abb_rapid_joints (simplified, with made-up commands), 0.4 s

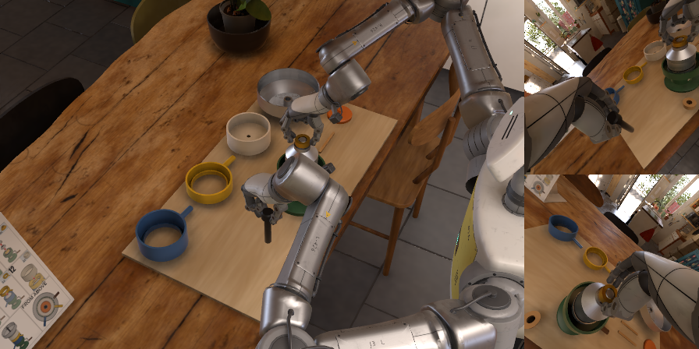R joints 117 86 -108 122 -103 62 -110, 537 -286 240, -2 -1 -100, 99 -13 -1, 40, tips 14 24 134, 25 80 135, 7 80 135, -11 44 70. L joints 86 54 -59 131 72 -82 67, 549 31 304, 0 0 -100, -87 50 0, 20, tips 15 -30 134, 26 -66 135, 7 -66 135, -11 -47 60. Torso joints 643. Base. Camera 314 924 1396, 18 -67 -72, -97 -25 -1
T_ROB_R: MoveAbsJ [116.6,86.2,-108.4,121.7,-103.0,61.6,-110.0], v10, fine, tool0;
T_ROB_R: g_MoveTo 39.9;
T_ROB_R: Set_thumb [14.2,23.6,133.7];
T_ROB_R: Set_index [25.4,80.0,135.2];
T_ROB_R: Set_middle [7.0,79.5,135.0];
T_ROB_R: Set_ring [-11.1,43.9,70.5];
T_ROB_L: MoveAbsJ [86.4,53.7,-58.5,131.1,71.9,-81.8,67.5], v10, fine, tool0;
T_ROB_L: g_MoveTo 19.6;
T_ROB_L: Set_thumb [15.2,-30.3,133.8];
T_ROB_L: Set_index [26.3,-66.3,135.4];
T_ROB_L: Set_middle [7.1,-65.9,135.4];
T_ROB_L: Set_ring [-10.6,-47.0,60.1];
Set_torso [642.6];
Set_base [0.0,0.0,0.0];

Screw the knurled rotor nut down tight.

T_ROB_R: MoveAbsJ [113.2,91.9,-109.1,118.4,-92.3,46.7,-143.0], v60, fine, tool0;
T_ROB_R: g_MoveTo 43.5;
T_ROB_R: Set_thumb [13.5,20.7,134.0];
T_ROB_R: Set_index [25.7,80.2,135.2];
T_ROB_R: Set_middle [7.0,80.7,135.5];
T_ROB_R: Set_ring [-11.1,43.3,71.2];
T_ROB_L: MoveAbsJ [86.3,53.7,-58.6,131.1,71.8,-81.8,67.4], v10, fine, tool0;
T_ROB_L: g_MoveTo 4.6;
T_ROB_L: Set_thumb [12.3,-51.3,127.7];
T_ROB_L: Set_index [24.6,-54.8,131.9];
T_ROB_L: Set_middle [6.6,-57.0,131.5];
T_ROB_L: Set_ring [-10.6,-46.4,60.2];
